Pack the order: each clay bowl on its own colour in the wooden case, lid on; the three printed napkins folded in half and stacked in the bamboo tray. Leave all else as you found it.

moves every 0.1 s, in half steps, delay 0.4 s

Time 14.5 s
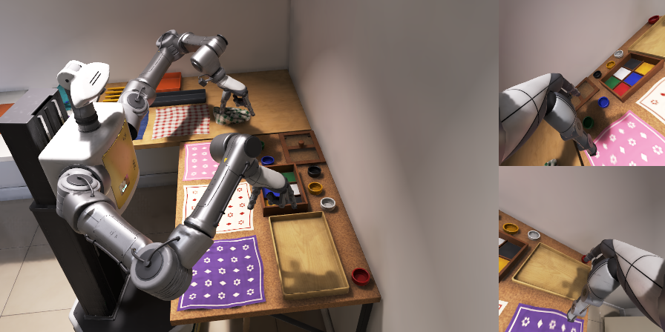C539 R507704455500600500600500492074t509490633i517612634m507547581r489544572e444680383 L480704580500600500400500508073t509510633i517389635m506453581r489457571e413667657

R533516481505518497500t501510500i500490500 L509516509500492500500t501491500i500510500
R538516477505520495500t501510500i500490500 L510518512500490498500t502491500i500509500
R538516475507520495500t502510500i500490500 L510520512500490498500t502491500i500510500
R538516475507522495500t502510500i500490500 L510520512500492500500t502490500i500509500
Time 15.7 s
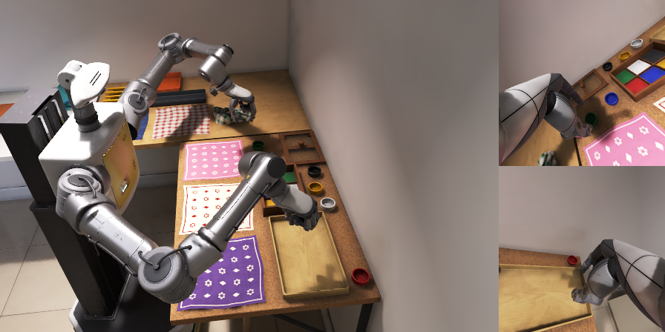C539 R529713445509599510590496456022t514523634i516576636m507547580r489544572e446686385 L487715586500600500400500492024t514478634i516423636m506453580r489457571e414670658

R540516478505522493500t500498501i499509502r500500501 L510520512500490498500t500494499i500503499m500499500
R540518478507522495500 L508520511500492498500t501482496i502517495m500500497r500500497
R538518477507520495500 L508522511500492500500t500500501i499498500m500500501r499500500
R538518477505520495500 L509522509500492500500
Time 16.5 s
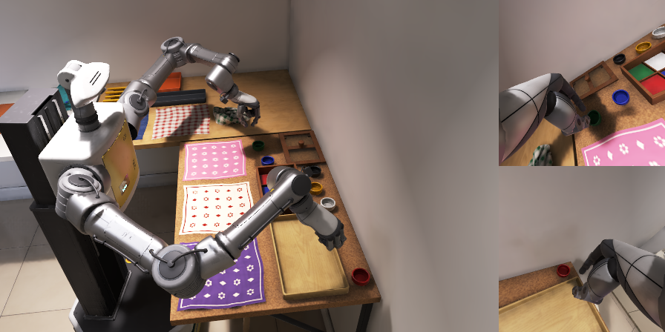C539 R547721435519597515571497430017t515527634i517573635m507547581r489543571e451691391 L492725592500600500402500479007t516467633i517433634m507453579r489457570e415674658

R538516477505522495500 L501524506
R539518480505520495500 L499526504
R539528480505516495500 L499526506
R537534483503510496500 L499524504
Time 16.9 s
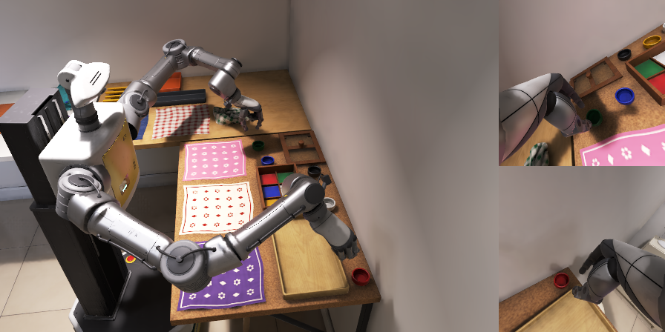C539 R557725430525596516559498419017t515527634i517573635m507547581r489543571e455693396 L494730594500600500403500475016t515472635i516427635m507453580r489457571e416677658

R530536486500506498500 L499522504
R524534489 L497520504
R515524494 L498512502
R507512495 L498506500
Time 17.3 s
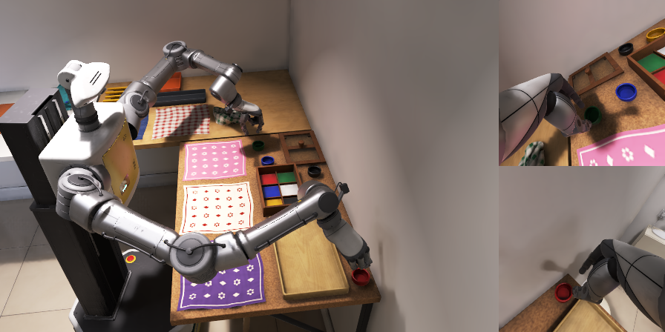C539 R566731426529594516547500412017t515527634i517573635m507547581r489543571e459694403 L494736596500600500403500474016t515472635i516427635m507453580r489457571e416678658

R500504498500500498500
hold
hold
hold
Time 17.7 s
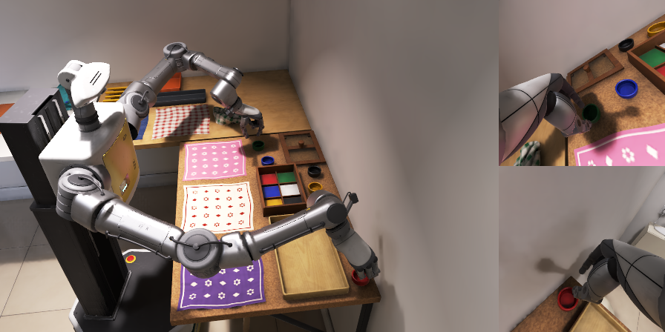C539 R571737425530594515546500411017t515527634i517573635m507547581r489543571e461696408 L494740596500600500403500474016t515472635i516427635m507453580r489457571e416680658

hold
L496496497
R496496497
hold
R496498499
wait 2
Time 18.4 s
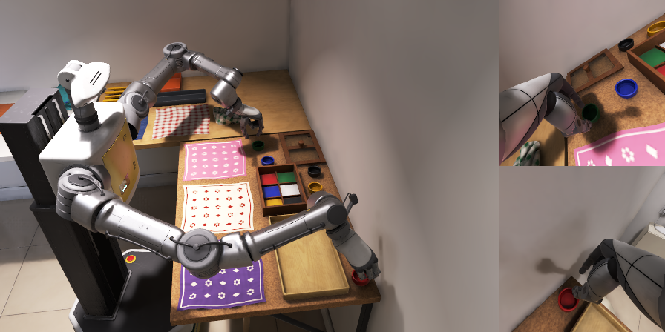C539 R571738424531594515546500411017t515527634i517573635m507547581r489543571e461696408 L494740596500600500403500474016t515472635i516427635m507453580r489457571e416680658

hold
L496502499
L496506499
L498508500
L498510500
L498510500
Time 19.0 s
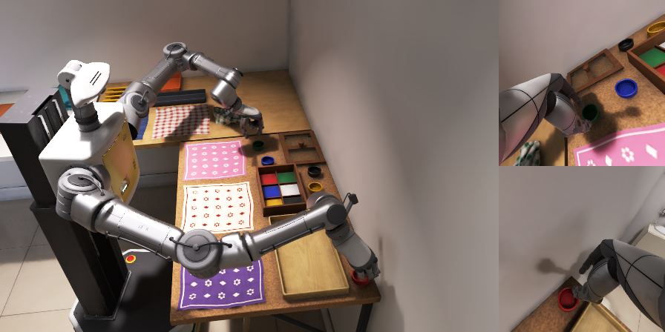C539 R571737424531594515546500411017t515527634i517573635m507547581r489543571e461696407 L494740596500600500403500474016t515472635i516427635m507453580r489457571e416680658

L498508500
L498508502
L498508502
L498510500
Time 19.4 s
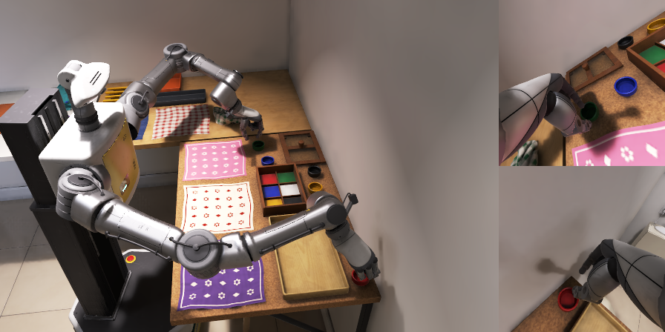C539 R571737424531594515546500411017t515527634i517573635m507547581r489543571e461696407 L494743596500600500403500474016t515472635i516427635m507453580r489457571e416681659

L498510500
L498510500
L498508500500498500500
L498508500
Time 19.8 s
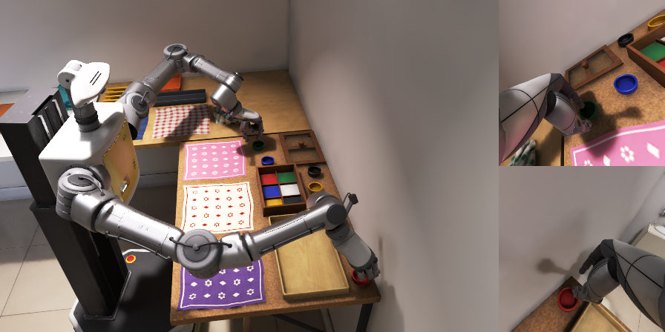C539 R571737424531594515546500411017t515527634i517573635m507547581r489543571e461696407 L494745597500600500403500474016t515472635i516427635m507453580r489457571e415682659

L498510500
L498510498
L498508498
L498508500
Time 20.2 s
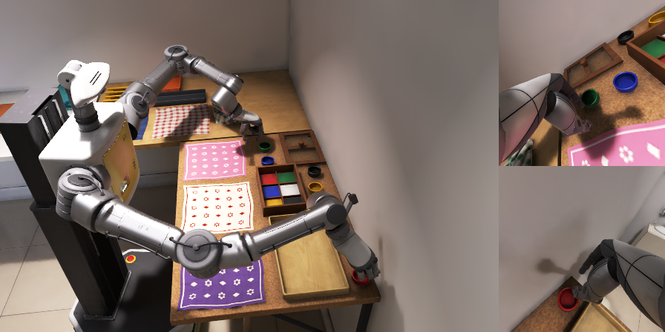C539 R571737424531594515546500411017t515527634i517573635m507547581r489543571e461696407 L494747597500600500404500473016t515472635i516427635m507453580r489457571e416683659

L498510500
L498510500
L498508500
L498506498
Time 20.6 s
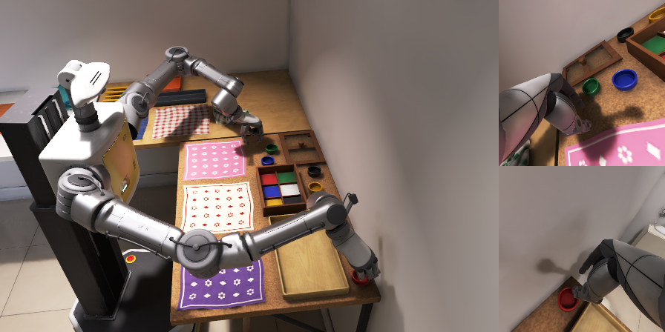C539 R571737424531594515546500411017t515527634i517573635m507547581r489543571e461696407 L494750597500600500404500473016t515472635i516427635m507453580r489457571e416684659

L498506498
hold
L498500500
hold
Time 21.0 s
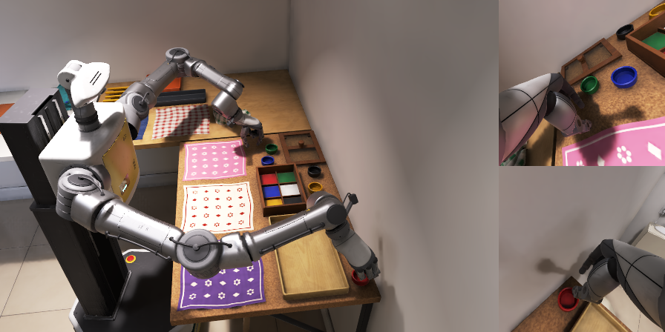C539 R571737424531594515546500411017t515527634i517573635m507547581r489543571e461696407 L494752597500600500404500473016t515472635i516427635m507453580r489457571e416686659

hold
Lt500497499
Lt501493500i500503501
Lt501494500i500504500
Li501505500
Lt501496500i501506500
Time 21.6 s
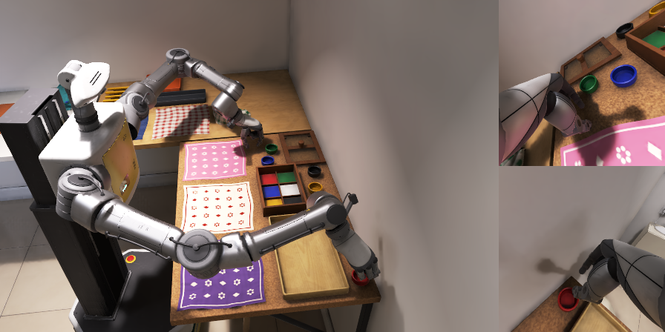C539 R571737424531594515546500411017t515527634i517573635m507547581r489543571e461696407 L494753597500600500404500473016t515472635i516427635m507453580r489457571e416686659

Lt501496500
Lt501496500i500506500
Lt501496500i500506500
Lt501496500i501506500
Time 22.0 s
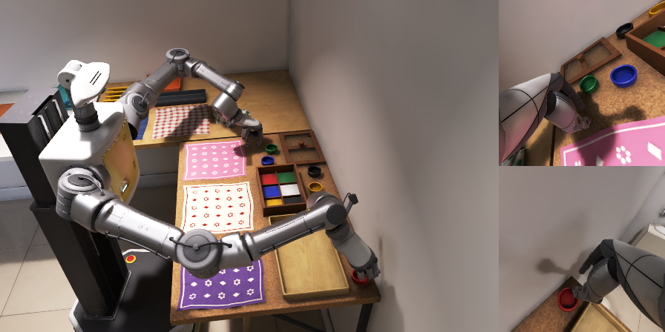C539 R571737424531594515546500411017t515527634i517573635m507547581r489543571e461696407 L494753597500600500404500473008t516466634i517431636m507453580r489457571e416686659

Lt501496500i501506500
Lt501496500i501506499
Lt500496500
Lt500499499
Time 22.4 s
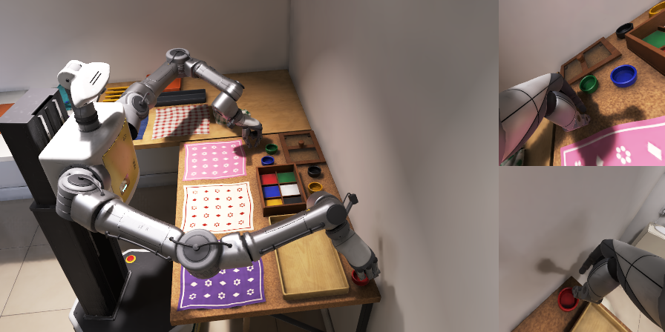C539 R571737424531594515546500411017t515527634i517573635m507547581r489543571e461696407 L494753597500600500404500473000t517461634i517438636m507453580r489457571e416686659

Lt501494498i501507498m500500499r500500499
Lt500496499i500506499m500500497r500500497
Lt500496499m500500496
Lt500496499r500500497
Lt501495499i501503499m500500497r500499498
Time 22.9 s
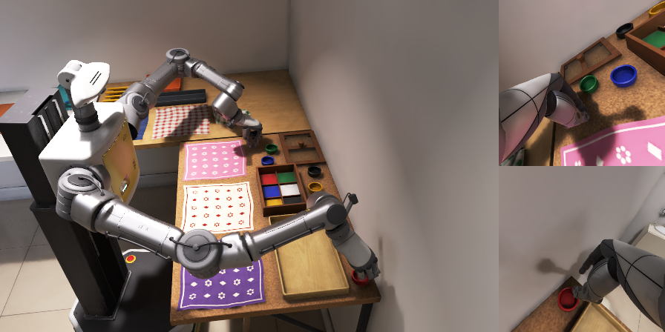C539 R571737424531594515546500411017t515527634i517573635m507547581r489543571e461696407 L494753597500600500404500473000t517457635i518443636m507453580r489457571e416686659

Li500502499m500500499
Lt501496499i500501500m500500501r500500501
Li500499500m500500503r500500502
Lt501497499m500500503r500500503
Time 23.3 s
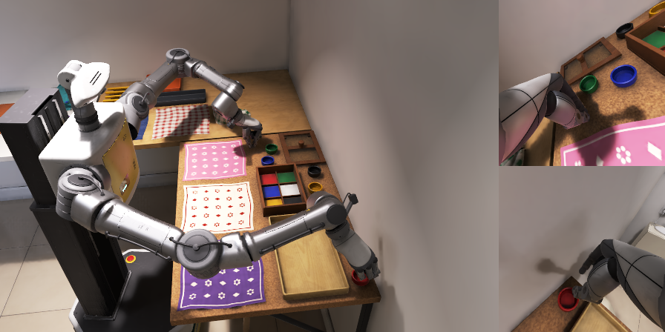C539 R571737424531594515546500411017t515527634i517573635m507547581r489543571e461696407 L494753597500600500404500473000t517458635i518446635m507453576r489457568e416686659

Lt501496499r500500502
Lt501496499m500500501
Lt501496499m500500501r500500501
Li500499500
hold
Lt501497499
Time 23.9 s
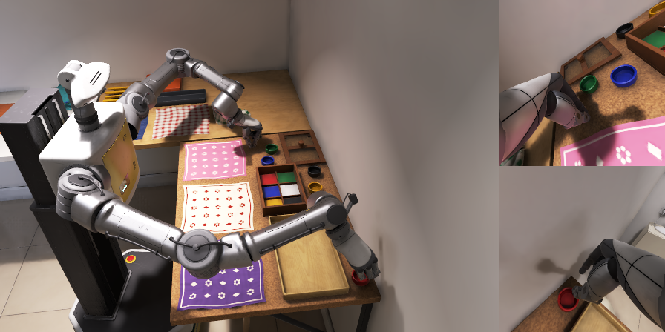C539 R571737424531594515546500411017t515527634i517573635m507547581r489543571e461696407 L494753597500600500404500473000t517459635i518446635m507453579r489456570e416686659

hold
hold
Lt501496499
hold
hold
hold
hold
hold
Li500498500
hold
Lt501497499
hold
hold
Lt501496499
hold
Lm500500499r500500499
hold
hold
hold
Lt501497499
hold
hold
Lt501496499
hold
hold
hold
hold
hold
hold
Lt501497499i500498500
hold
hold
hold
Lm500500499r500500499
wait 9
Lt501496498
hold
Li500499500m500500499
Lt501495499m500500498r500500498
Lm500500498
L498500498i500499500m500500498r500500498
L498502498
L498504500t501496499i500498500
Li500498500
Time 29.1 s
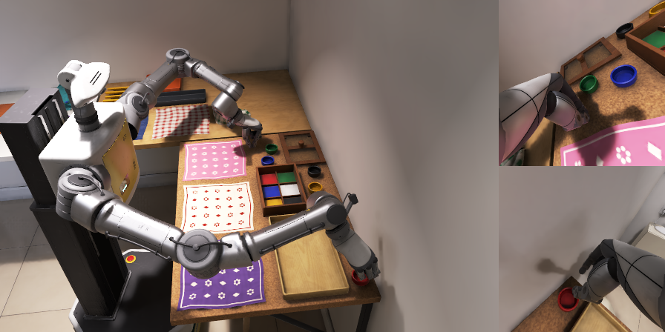C539 R571737424531594515546500411017t515527634i517573635m507547581r489543571e461696407 L494753597500600500404500473000t517459634i519446635m507453576r489456568e416686659

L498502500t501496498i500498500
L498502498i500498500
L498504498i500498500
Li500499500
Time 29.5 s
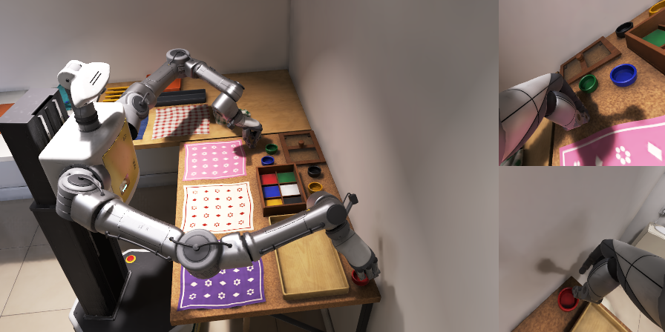C539 R571737424531594515546500411017t515527634i517573635m507547581r489543571e461696407 L494754597500600500404500473000t517459634i519446635m507453575r489456566e417687659

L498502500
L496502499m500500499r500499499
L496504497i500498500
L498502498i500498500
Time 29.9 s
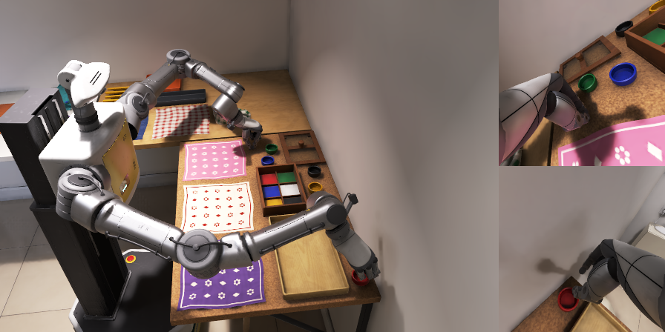C539 R571737424531594515546500411017t515527634i517573635m507547581r489543571e461696407 L494755597500600500404500473000t517459634i519446635m507453575r489456566e417687659

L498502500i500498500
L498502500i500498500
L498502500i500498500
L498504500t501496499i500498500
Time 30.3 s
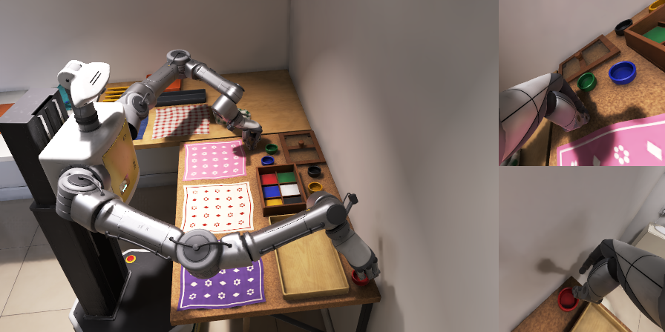C539 R571737424531594515546500411017t515527634i517573635m507547581r489543571e461696407 L494756597500600500404500473000t517459634i519447635m507453574r489455565e417688659

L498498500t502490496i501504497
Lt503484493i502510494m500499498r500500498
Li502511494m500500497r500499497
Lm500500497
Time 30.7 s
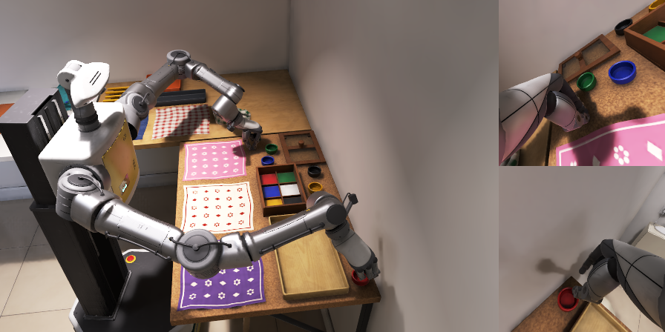C539 R571737424531594515546500411017t515527634i517573635m507547581r489543571e461696407 L494757597500600500404500473000t517459634i519447635m507453574r489455565e417688659

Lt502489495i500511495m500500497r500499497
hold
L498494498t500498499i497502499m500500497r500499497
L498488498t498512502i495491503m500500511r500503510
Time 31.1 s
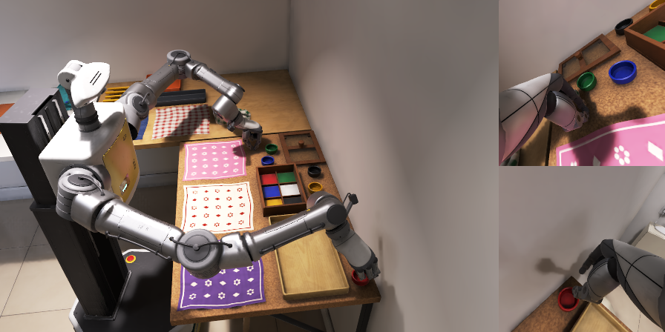C539 R571738425531594515546500411017t515527634i517573635m507547581r489543571e461696408 L494757597500600500404500473000t518455632i523445635m507453571r489454563e417688659

L498476500t497516501i495483502
L498462500t497516501i497483501
L500452498500504500500t498511501i497487500
L505446495502508500500t498508501i498490500
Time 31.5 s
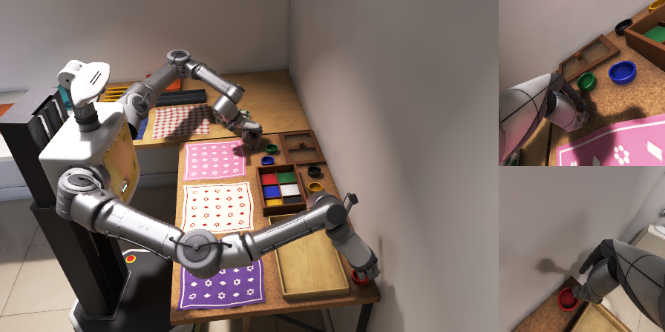C539 R571737424531594515546500411017t515527634i517573635m507547581r489543571e461696407 L494756597500600500404500473000t518456632i522444635m507453568r489454560e417688659

L509456493506514501500t499508500i499491499
L513476492508518499500t499508500i500491499
L516492490508520499500t499509500i500491499
L516496490508522499500t499510501i500491500
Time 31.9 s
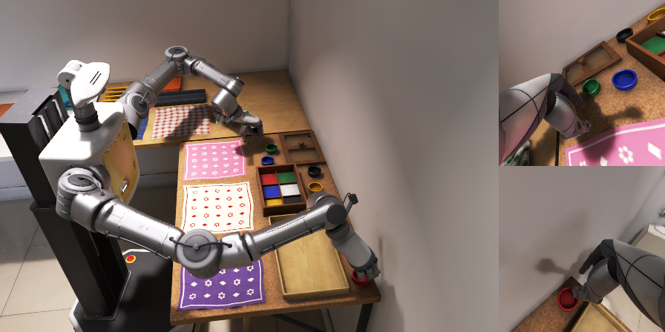C539 R571737424531594515546500411017t515527634i517573635m507547581r489543571e461696407 L494748597500600500403500475019t515474633i517425637m507453580r489457571e416684659

L516496490508522497500t499509500i500492500
L516496490508522497500t499505500
L514496490508522497500
L514496490510522499500
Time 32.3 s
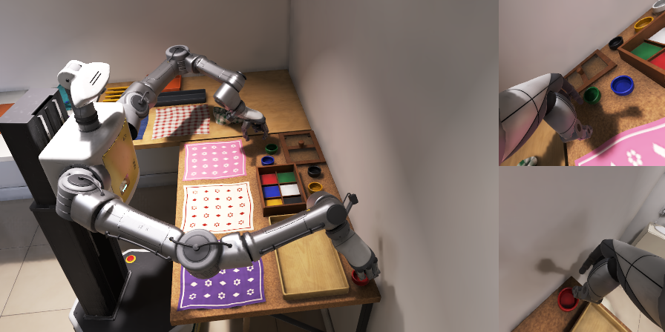C539 R571737424531594515546500411017t515527634i517573635m507547581r489543571e461696407 L498744595500600506401501489035t513484634i517414636m507452580r489457571e418683658

L516496490510522499500i499500500
L516496490508522497500
L516496490508522497500t500499500i500501499
L514496490508522499500
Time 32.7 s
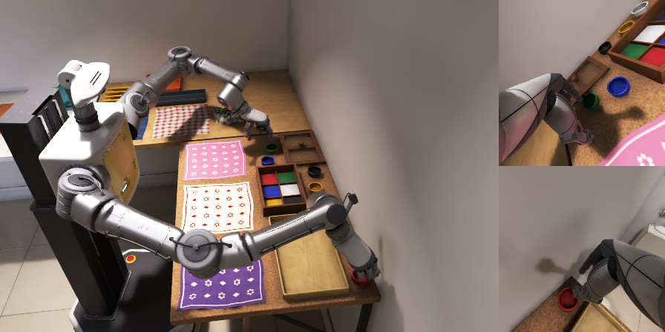C539 R571737424531594515546500411017t515527634i517573635m507547581r489543571e461696407 L502743594503599513400503506045t512491634i517407636m507452580r489457571e420684657

L514496490508522499500i500501500
L515496492508522499500
L516496490508522497500
L514496490508520497500
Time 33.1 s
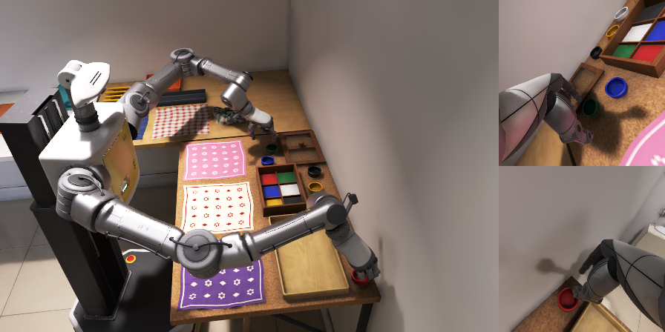C539 R571737424531594515546500411017t515527634i517573635m507547581r489543571e461696407 L506743592506598519403502522044t512491634i516408635m507452580r489457571e422685656

L515506494508518499500
L516522498504512499500
L514528502502506498500
L506522503
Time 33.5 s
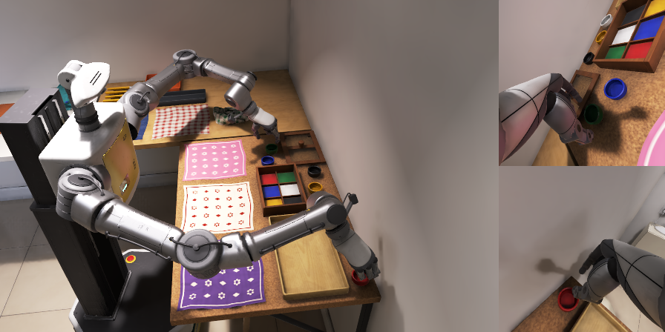C539 R571737424531594515546500411017t515527634i517573635m507547581r489543571e461696407 L509742591511597524408501538043t512490634i516409635m507452580r489457571e425687655

L502512502
hold
hold
hold
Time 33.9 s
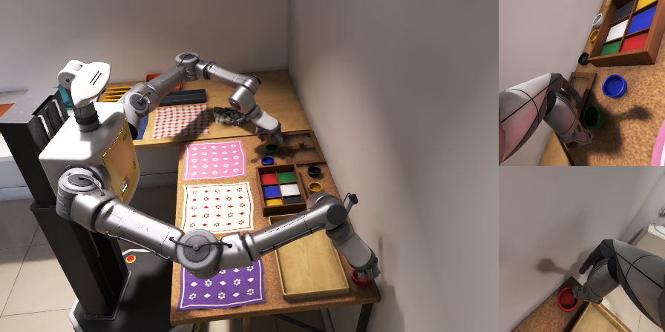C539 R571737424531594515546500411017t515527634i517573635m507547581r489543571e461696407 L513747591513596526411500545043t512490634i516409635m507452580r489457571e427689654

L498498498
L498500498
L498504498
L498506500
L498508500
L496510499
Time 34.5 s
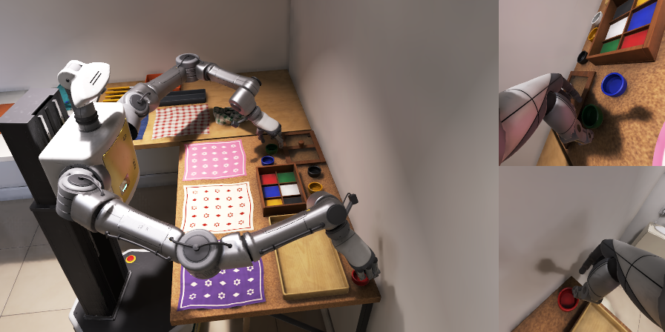C539 R571737424531594515546500411017t515527634i517573635m507547581r489543571e461696407 L513748591513596526411500545043t512490634i516409635m507452580r489457571e427690654

L496510497
L498508498
L498508500
L498510500
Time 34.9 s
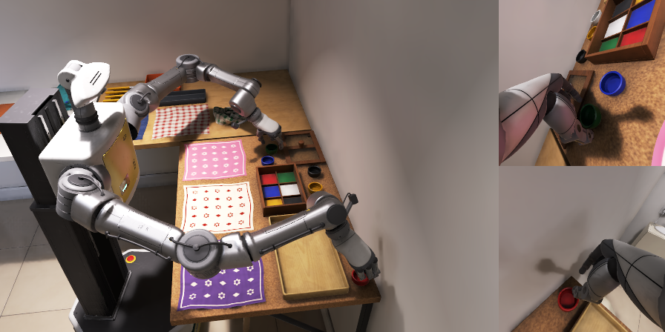C539 R571737424531594515546500411017t515527634i517573635m507547581r489543571e461696407 L513750591513596526411500545043t512490634i516409635m507452580r489457571e427691654

L498510500
L498506500
L498504498
hold
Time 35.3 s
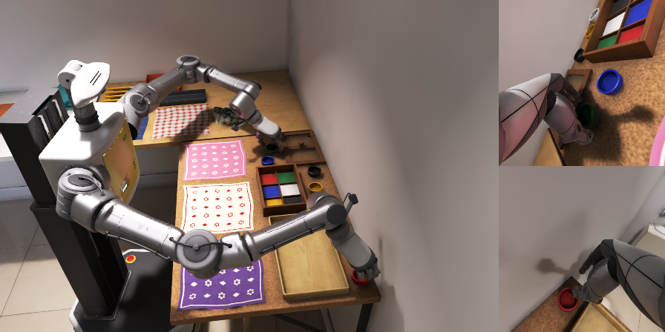C539 R571737424531594515546500411017t515527634i517573635m507547581r489543571e461696407 L513753591513596526411500545043t512490634i516409635m507452580r489457571e427692654

hold
hold
Lt500498500i500503500
Lt500496500i500505500
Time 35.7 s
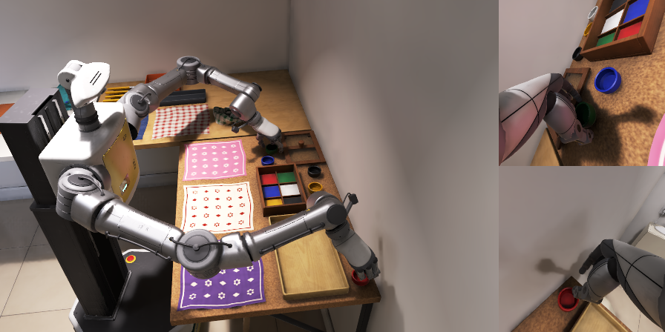C539 R571737424531594515546500411017t515527634i517573635m507547581r489543571e461696407 L513755591513596526411500545043t512490634i516409635m507452580r489457571e427693654

L498498500
Lt500497500i500505500
Lt500497500i500505500
Li500505500
Li500505500
Lt500498500i500505500
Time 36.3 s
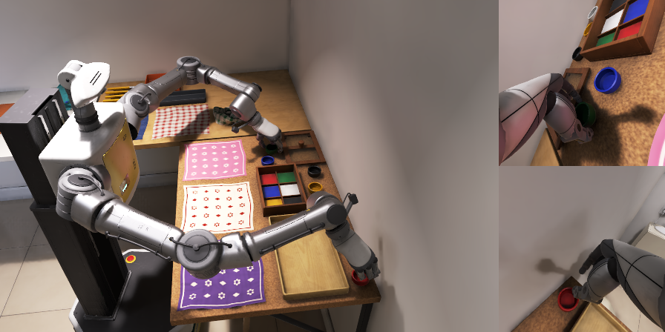C539 R571737424531594515546500411017t515527634i517573635m507547581r489543571e461696407 L513755591513596526411500545038t512487634i516413635m507452580r489457571e427693654

Lt500497500i500505500
Lt500501500i500501500
Lt500496500i501505499m500500499
Lt500491499i501509498m500500496r500500497
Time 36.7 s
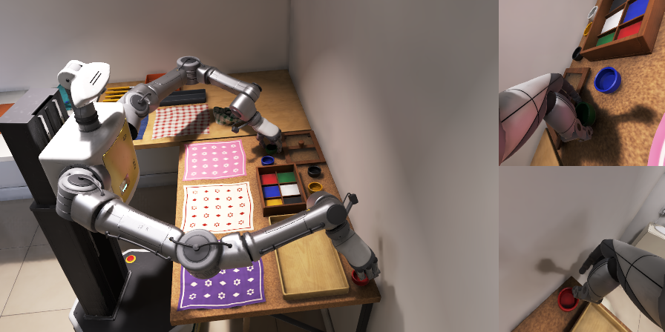C539 R571737424531594515546500411017t515527634i517573635m507547581r489543571e461696407 L513755591513596526411500545032t513484634i516419636m507452580r489457571e427693654

Lt501489499i501510498
Lt501488499m500500497r500500497
Lt501489499i501510499m500500497r500500497
Lt501489499m500500497r500500497
Lt501490499m500500497r500499497
